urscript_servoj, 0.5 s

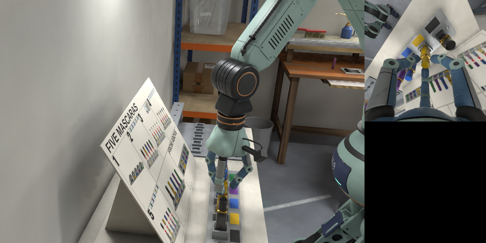R joints -33 32 102 -6 40 21, 407 279 99, 0 0 -100, 96 29 0, 26, tips 0 -21 146, 18 11 147, -18 10 146. Torso joints 280. Base. Camera 430 977 559, 10 -91 -41, -99 -13 4
servoj([-0.5808, 0.5572, 1.7727, -0.1106, 0.7027, 0.3704])
rq_move(208)
set_thumb([0.000, -0.021, 0.146])
set_index([0.018, 0.011, 0.147])
set_middle([-0.018, 0.010, 0.146])
set_torso([0.280])
set_base([0.000, 0.000, 0.0000])

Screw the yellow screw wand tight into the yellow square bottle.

servoj([-0.5840, 0.5609, 1.7686, -0.1213, 0.7074, -0.7345])
set_thumb([0.000, -0.022, 0.146])
